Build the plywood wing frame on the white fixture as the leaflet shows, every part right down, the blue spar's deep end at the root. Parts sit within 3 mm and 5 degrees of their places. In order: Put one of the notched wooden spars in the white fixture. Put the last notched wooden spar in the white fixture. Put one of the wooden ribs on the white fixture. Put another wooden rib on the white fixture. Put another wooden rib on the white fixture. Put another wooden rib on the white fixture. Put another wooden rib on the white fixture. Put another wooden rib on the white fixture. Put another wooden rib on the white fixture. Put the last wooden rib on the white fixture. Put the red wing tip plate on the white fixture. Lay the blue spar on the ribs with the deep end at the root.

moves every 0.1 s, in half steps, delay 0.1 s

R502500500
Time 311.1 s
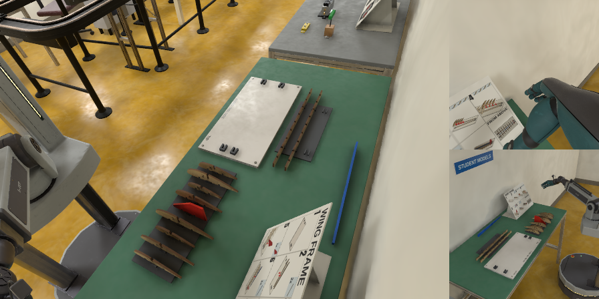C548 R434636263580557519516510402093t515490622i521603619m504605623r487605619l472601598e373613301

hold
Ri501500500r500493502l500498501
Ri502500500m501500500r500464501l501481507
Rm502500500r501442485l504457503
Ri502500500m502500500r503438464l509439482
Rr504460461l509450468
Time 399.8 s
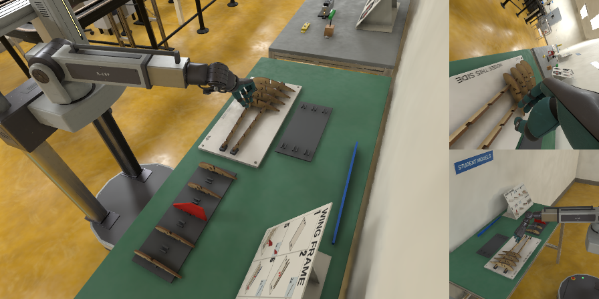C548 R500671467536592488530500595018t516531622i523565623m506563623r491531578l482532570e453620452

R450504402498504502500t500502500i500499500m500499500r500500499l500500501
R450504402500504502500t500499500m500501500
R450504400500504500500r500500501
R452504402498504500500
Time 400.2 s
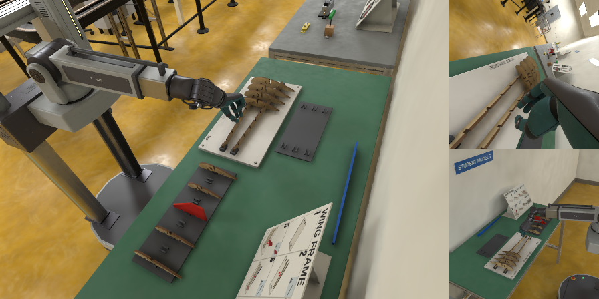C548 R489672447536592488532500595015t515533621i523563623m506563623r491531578l482532570e443620436

R452504402498504502500
R450504404500504502500
R450504402500504502500r500500499
R450504400498504502500
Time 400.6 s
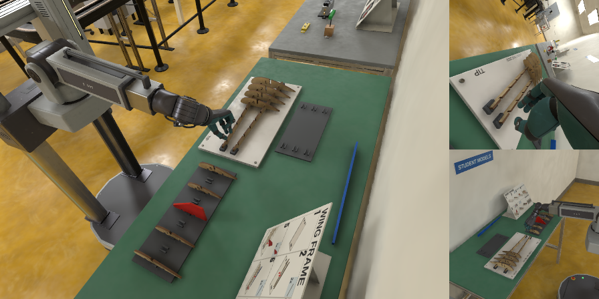C548 R478672426536592487535500594017t515532621i523564623m506564623r491531579l482532570e433621420

R452504400498504500500
R452504402
R450504402500504502500
R452504404500504502500
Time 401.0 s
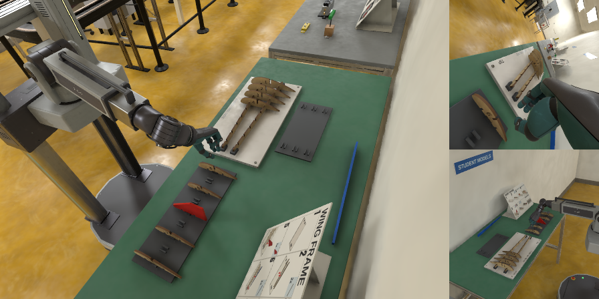C548 R467672406537592486537500593017t515532621i523564623m506564623r491531578l482532570e424621403

R452504402500504502500
R450504402498504502500
R450504404498504500500
R452504404500504500500
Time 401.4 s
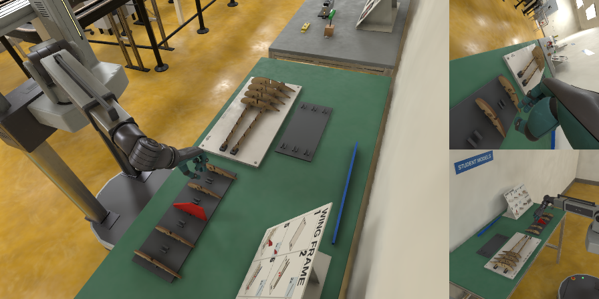C548 R456673385536592485540500592017t515532621i523564623m506564623r491531578l482532570e415622386

R452504402500504502500
R452504402498504502500
R452504402
R452504402500504502500
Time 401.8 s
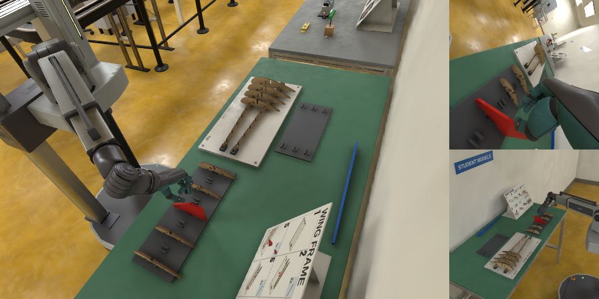C548 R447673367536592484542500591017t515532621i523564623m506564623r491531578l482532570e406622369

R452504406500504502500
R450504404500504500500
R450504404498504500500
R454508406498504500500
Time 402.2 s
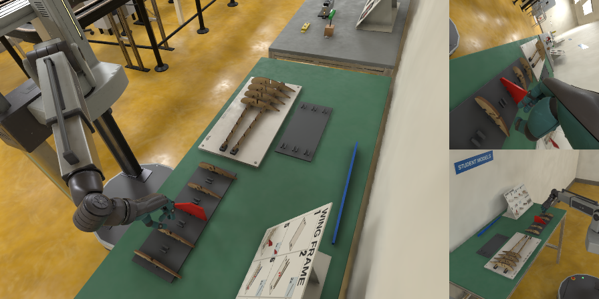C548 R434674344536592484544499590017t515532621i523564623m506564623r491531578l482532570e397623350

R454514408500504502500
R462520426500504502500
R476528450
R490524476
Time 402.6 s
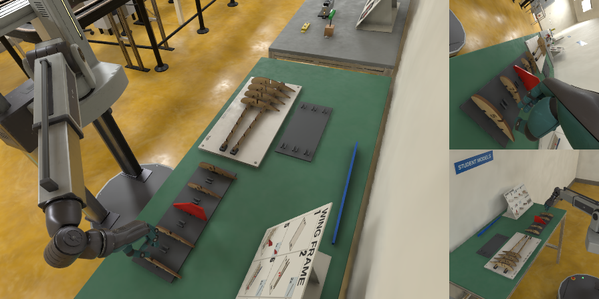C548 R425678326535592483546499589017t515532621i523564623m506564623r491531578l482532570e389626333

R496512490
hold
hold
hold
hold
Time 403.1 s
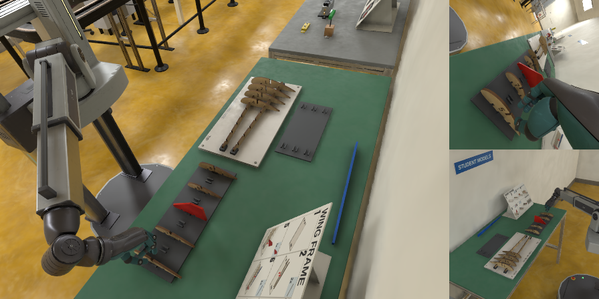C548 R424680324535592482547499588017t515532621i523564623m506564623r491531578l482532570e388628330

R504500502
hold
R504500502
hold
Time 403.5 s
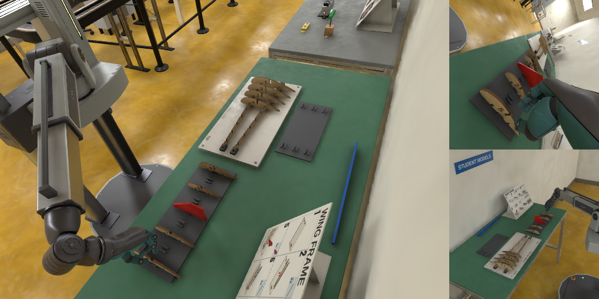C548 R424680324535592482547500588017t515532621i523564623m506564623r491531578l482532570e388628330

hold
hold
R500514500
R500526500498500500500
R502536500
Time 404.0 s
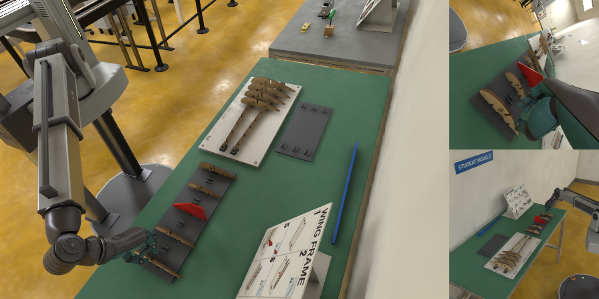C548 R424681324535592482547500588017t515532621i523564623m506564623r491531578l482532570e388629330

R502538500
R502532500
R500522500
hold
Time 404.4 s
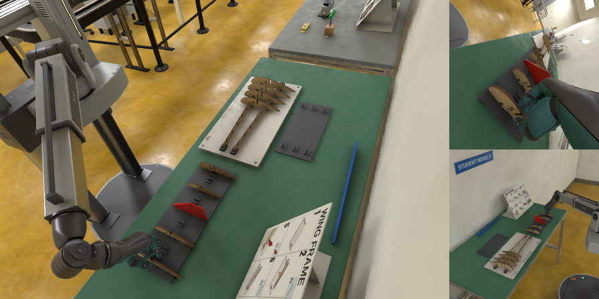C548 R424688324535592481547500588017t515532621i523564623m506564623r491531578l482532570e388635330

hold
R502500500i500499500m500499500
Rt500504500i500496499m500496500
hold
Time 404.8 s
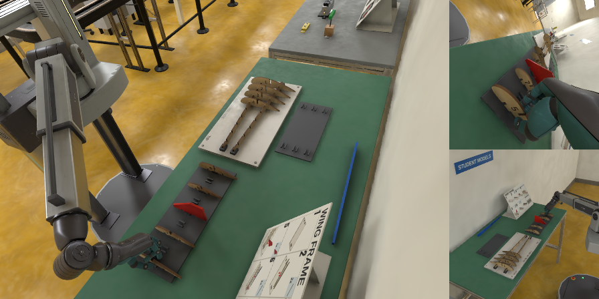C548 R424690324535592481547500588017t515532621i523563623m506564623r491531578l482532570e388637330

Ri500496499m500496500
Rt500503500i500499500m500496500
Rt500503500m500496500
Rm500496500
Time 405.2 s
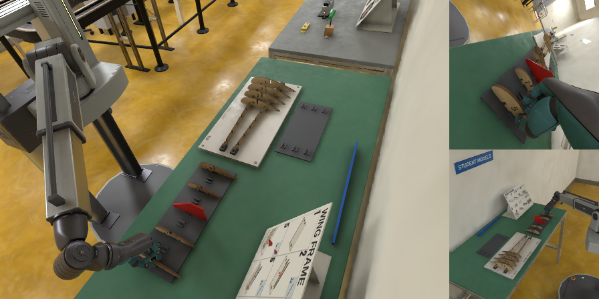C548 R424690324535592481547500588008t516536621i523559622m506558623r491531578l482532570e388637330

Rt499503500i500499500m500496500
Rt499501500
Rt500499501i500498500m500501500
Rt500499500i500496499
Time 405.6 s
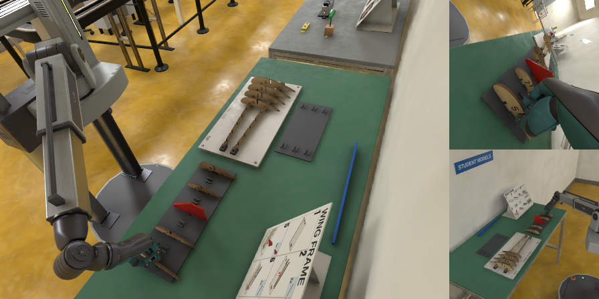C548 R424690324535592481547500588005t515537622i523559622m506555623r491531578l482532570e388637330

hold
Ri500496499
Ri500497499
Rt500502499i500501500m500499499
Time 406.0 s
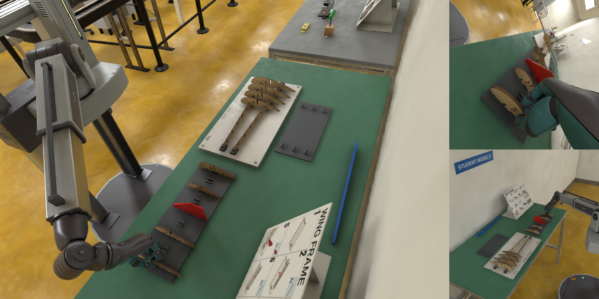C548 R424690324535592481547500588005t515536622i524555621m506557623r491531578l482532570e388637330

Rt501510497i499498500m500495498r500500498l501500499
Rt502518493i498494498m500491496r500499496l502500497
Rt503524489i497488496m499488494l502499496
Ri498487495m499488494r500499496l502499496
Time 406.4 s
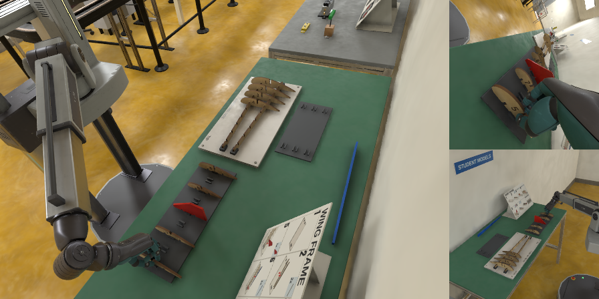C548 R424690324535592481547500588002t515539621i523556621m506556622r491531577l482532569e388637330

Rr500499496l502499496
Rr500499496l501499496
Ri497489496r500499496l501499496
R502498500500498500500t502521490i497490496r500499496l501500496
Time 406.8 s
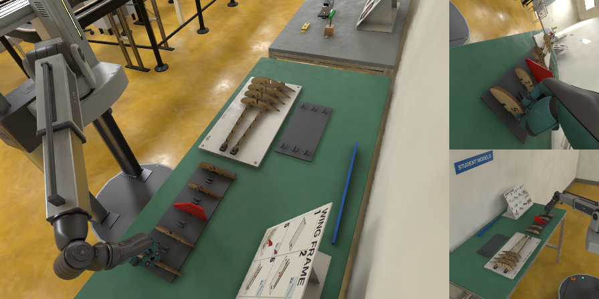C548 R424690324535592481547500588000t516539621i524554621m507555622r491530573l483530563e388637330

R502484500t501518492i497491497m498490495r500499496
R502466500498496500500t501517492i498492497r500499496l500500498
R500440500t501516493i498493497m499492496r500499496l500500498
R502420504t502515494i499494498r500500496
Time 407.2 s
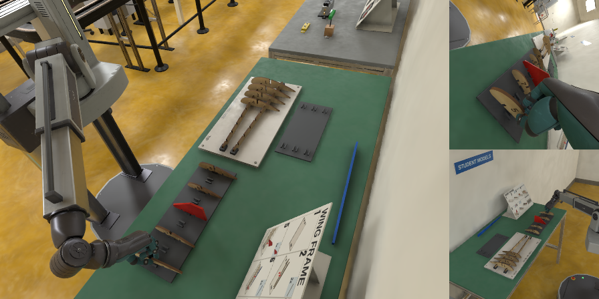C548 R424685324535592481545501589001t515539621i523554621m506555622r492529569l484530559e389634330

R512414522t502514494r500500496l500501499
R526420546l500501499
R540446570t501514494i499495498r500500497
R548472588r500500497
